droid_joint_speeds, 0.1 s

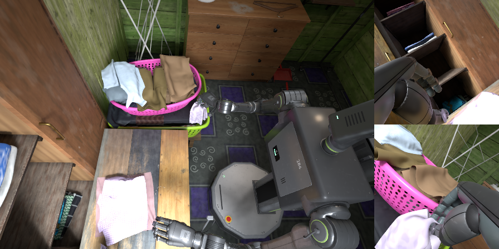R joints -13 31 133 -18 -92 61, 416 -536 472, 17 -26 -95, 54 -78 31, 0, tips 18 51 146, 25 69 148, 5 68 148, -15 64 145, -33 66 130. L joints 10 12 125 24 -53 -1, 651 213 611, 64 -25 -73, -71 18 -68, 37, tips 18 -28 148, 25 -83 149, 5 -83 149, -15 -83 145, -33 -85 130. Torso joints 638. Camera 624 276 1616, -8 -49 -87, -100 2 8

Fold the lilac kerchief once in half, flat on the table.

[-0.02, -0.08, -0.06, -0.06, 0.09, -0.02, 1.00, 0.000, 0.000, 0.000, 0.000, 0.000, 0.000, 0.000, 0.000, 0.000, 0.000, 0.000, 0.000, 0.000, 0.000, 0.000, -0.04, -0.02, -0.06, 0.02, 0.08, -0.07, 0.68, 0.000, 0.000, 0.000, 0.000, 0.000, 0.000, 0.000, 0.000, 0.000, 0.000, 0.000, 0.000, 0.000, 0.000, 0.000, 0.037]
